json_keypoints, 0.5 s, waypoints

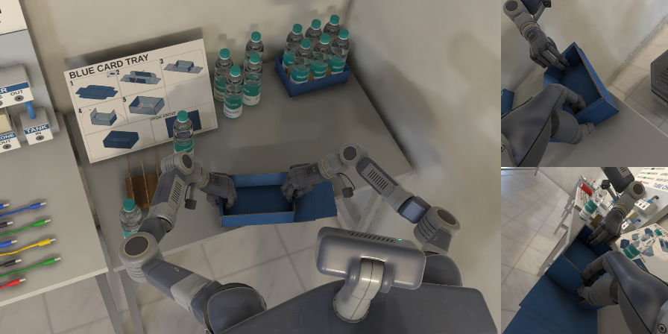R 544 -67 43, 1 24 -97, 5 97 24, 0, tips 15 44 124, 24 52 125, 6 52 125, -10 41 61, -21 40 55. L 556 144 33, 0 -4 -100, 10 99 -4, 4, tips 16 -36 124, 24 -54 124, 7 -55 123, -10 -43 55, -22 -41 51. Base. Camera -326 345 1635, 52 -16 -84, -20 -98 7
{"right": {"points": [543.1, -96.4, 159.6, 543.7, -77.1, 40.7, 544.7, -57.7, 45.6], "thumb": [14.8, 43.7, 124.0], "index": [24.0, 52.5, 125.2], "middle": [6.2, 52.3, 125.4], "ring": [-9.5, 40.6, 61.0], "little": [-21.0, 40.2, 54.8]}, "left": {"points": [555.9, 149.0, 153.3, 556.8, 155.6, 32.9, 554.4, 131.9, 33.9], "thumb": [15.5, -35.8, 124.3], "index": [23.9, -54.4, 124.3], "middle": [6.9, -54.9, 123.4], "ring": [-10.1, -43.2, 55.4], "little": [-21.8, -41.3, 51.0]}, "base": [0.0, 0.0, 0.000]}

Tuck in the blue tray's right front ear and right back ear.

{"right": {"points": [537.7, -77.6, 158.6, 537.4, -71.9, 38.4, 539.2, -52.1, 41.0], "thumb": [15.5, 48.0, 123.0], "index": [23.2, 50.7, 124.7], "middle": [6.2, 49.9, 124.5], "ring": [-9.7, 40.9, 61.0], "little": [-20.6, 40.2, 54.7]}, "left": {"points": [556.3, 148.9, 152.7, 556.5, 153.7, 32.4, 554.6, 133.8, 33.3], "thumb": [18.3, -61.7, 113.3], "index": [21.1, -43.4, 118.8], "middle": [5.5, -44.5, 117.7], "ring": [-10.2, -42.8, 56.6], "little": [-20.8, -41.6, 51.9]}}
